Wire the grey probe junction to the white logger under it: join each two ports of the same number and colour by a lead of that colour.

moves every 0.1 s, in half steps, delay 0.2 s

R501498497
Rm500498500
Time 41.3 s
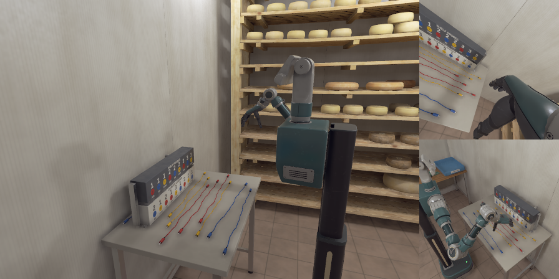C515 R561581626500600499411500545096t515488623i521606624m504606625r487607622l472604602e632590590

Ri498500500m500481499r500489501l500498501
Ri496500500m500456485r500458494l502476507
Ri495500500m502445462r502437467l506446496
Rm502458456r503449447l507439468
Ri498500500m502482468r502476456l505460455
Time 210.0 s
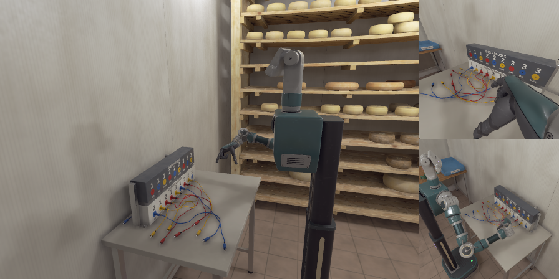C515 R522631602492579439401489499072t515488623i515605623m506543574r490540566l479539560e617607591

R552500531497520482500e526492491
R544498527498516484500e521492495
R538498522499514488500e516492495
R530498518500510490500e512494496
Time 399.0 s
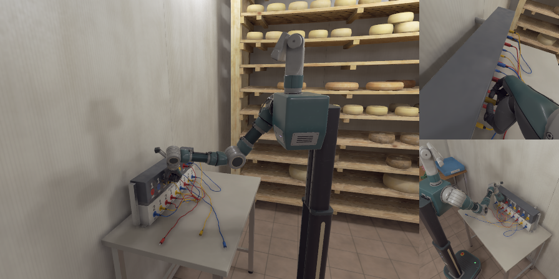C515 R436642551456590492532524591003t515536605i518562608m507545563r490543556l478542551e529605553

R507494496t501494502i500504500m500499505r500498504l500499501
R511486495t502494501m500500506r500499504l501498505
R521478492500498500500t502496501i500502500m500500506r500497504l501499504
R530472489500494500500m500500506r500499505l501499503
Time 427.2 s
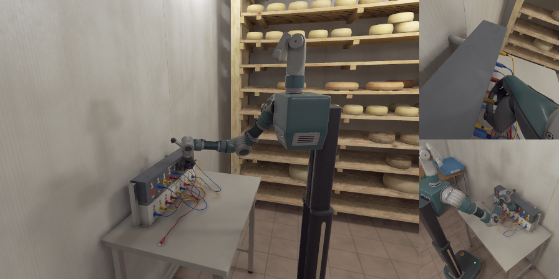C515 R452642594459591492536524590000t516537605i518558609m506545563r490543556l478542551e543602592

hold
R492498502
R500498500t506521485i506475482
R503498501t502508496i502490496
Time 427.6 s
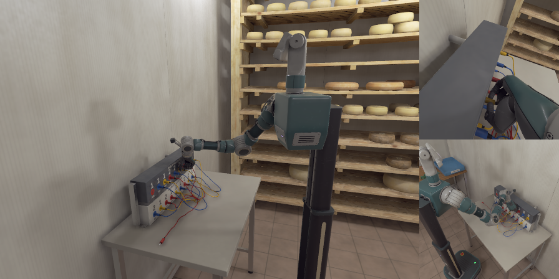C515 R451642594459591493536523590000t514538605i518559609m506545563r490543556l478542551e542601591

R502498499t500499500i500501500
hold
Rt500498500i500503500
Rt500498500i500502500
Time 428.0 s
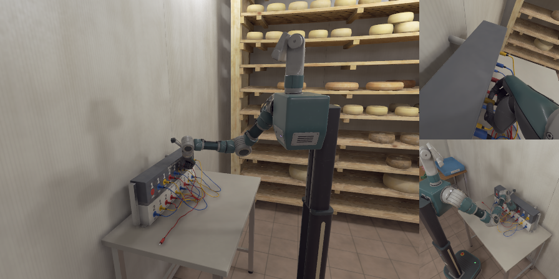C515 R451642594459591493536524590001t514536605i518559609m506545563r490543556l478542551e543602592

Rt500495501i499504500m500499502r500499501l500499501
Rt501496501i499503499m500499505r500498504
Rt502497501i499501499m500500506r500499503l501499503
Ri500500499m500500506r500499507l501498506
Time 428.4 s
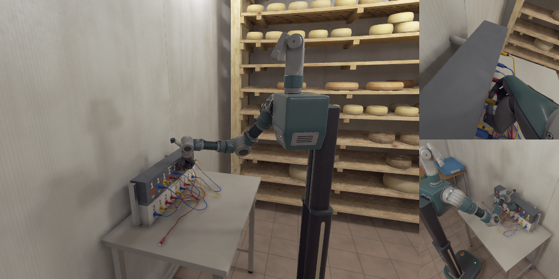C515 R451642594459591492536524590006t514533605i518563609m506545564r490542557l478541552e543602592

R504496498t502497501i500502500m500500505
R505492497t501496500i500503500m500499504l500500503
R511488495m500499503r500500502l500500502
R521480492m500500502r500500502
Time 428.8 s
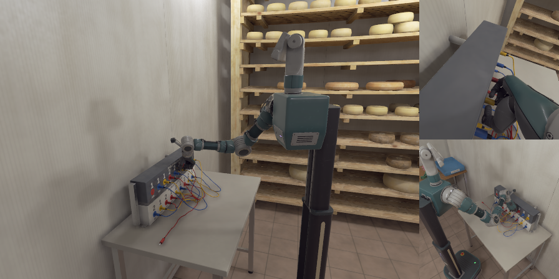C515 R451642594459591492536524590010t517530606i518565608m506544571r490540564l478539558e543602592

R530470489501496502500
R547468483503488501500m500500501l501500501
R560472476504480503500e550500537
R559478461502474504500e552500536
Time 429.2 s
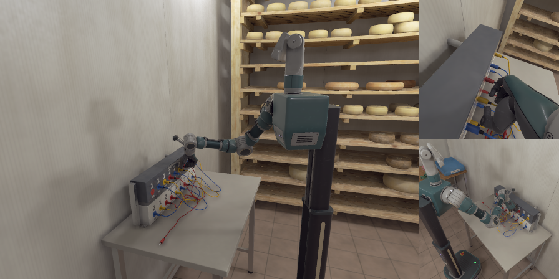C515 R455638593459591492535524591013t517527606i518567608m506544574r490540566l478539559e546602593

R547484447502470504500e541500524
R522492424504468503500e517506503
R498500409505468504500e495508485
R481504397503468505500
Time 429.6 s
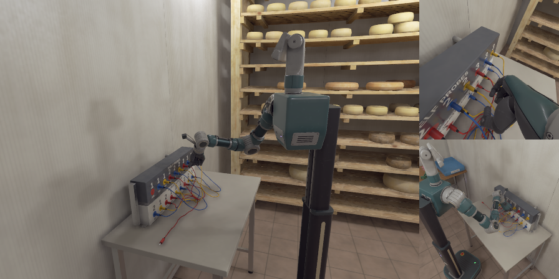C515 R467633584458590486515522596013t517527606i518567608m506544574r490541566l479539560e556603600

R476504396503468505500
R476506396505468504500
R476506396505468504500e467508463
R475506394503468505500e466504464
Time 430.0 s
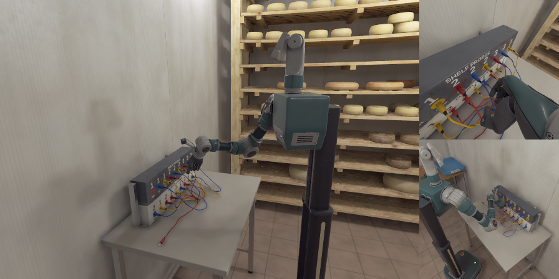C515 R463634563459589479492520598013t517527606i518567608m506544574r490541566l479539560e552605594

R473504395503468505500e467504461
R475506394503468505500e467504456
R476506396503468505500e467504456
R476506396502468504500e467502454
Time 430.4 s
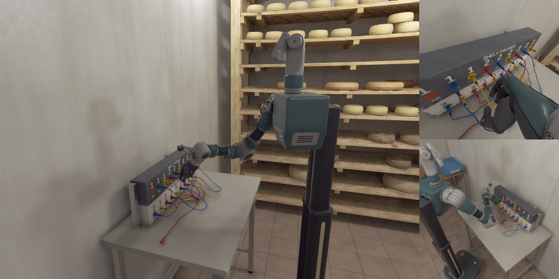C515 R457635540462588472469516594013t517527606i518567608m506544574r490541566l479539560e545607585

R475504394503468505500e466498452
R475504394503468505500e466494450
R476506396503468505500e466494450
R475508398503468505500e467492449
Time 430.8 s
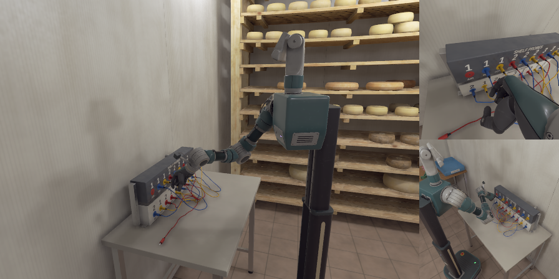C515 R452636518466588466447513584013t517527606i518567608m506544574r490541566l479539560e538607575

R477516402503468505500e471492452
R480534416503468505500
R484558434503468505500
R489580452503468505500
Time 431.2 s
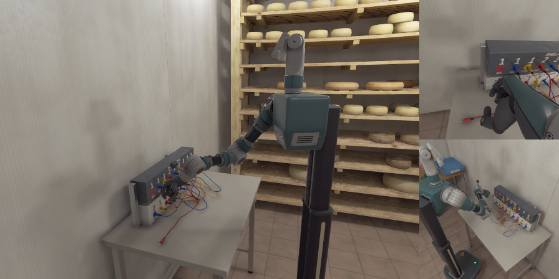C515 R446639497472588461429508570013t517527606i518567608m506544574r490541566l479539560e531605564

R492594462503468505500
R493600468503468505500e497500481
R493598472503468505500e494496479
R495586482503470505500e494496479
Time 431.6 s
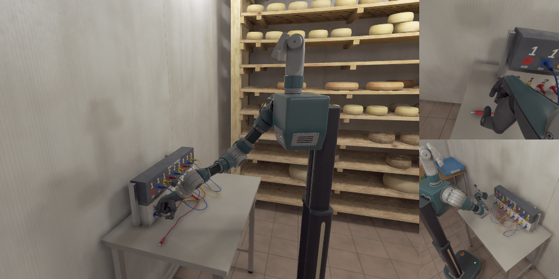C515 R444656486479588457414504551013t517527606i518567608m506544574r490541566l479539560e531606559

R499574489502474504500e494498480
R501552497502480504500
R502530499501486502500
R501512502
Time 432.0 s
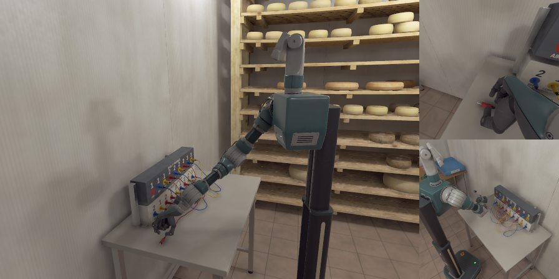C515 R443673482485588455405501532013t517527606i518567608m506544574r490541566l479539560e529605555

R502504499501498502500
R502502499
hold
hold
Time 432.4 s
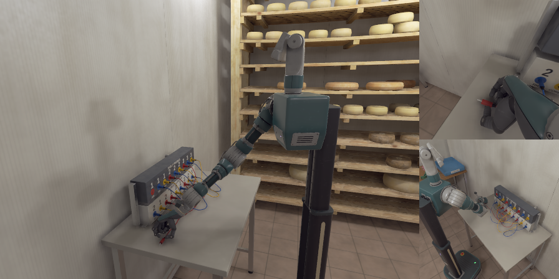C515 R443676482486588455404499528013t517527606i518567608m506544574r490541566l479539560e529605554

hold
R502504499
R499512498499500498500
R496520497
R496522497
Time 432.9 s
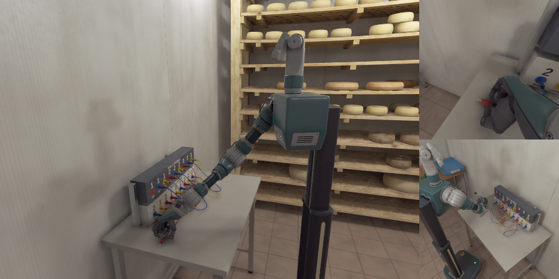C515 R443676483486588455404499528013t517527606i518567608m506544574r490541566l479539560e529605553

R499520498502498499500
R503514501
R503510501t500505500i500495500
R504508500
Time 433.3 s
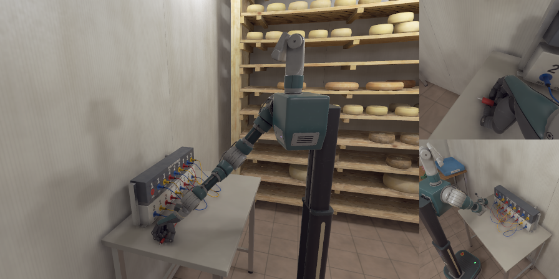C515 R442681482487588455404500527013t517527606i518566607m506544574r490541566l479539560e529605550

R504506500
R504504500i500496501
Ri501496501
R504502500t500502501
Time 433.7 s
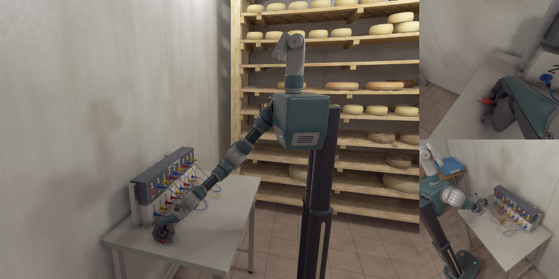C515 R442681482488588455404500527006t518531606i518562607m506543574r490541566l479539560e528605549

Rt500503501i500496501
Rt500504500i499500500
Rt500501499i500498499
Rt500503497i501496497m500500497r500500497l500500498
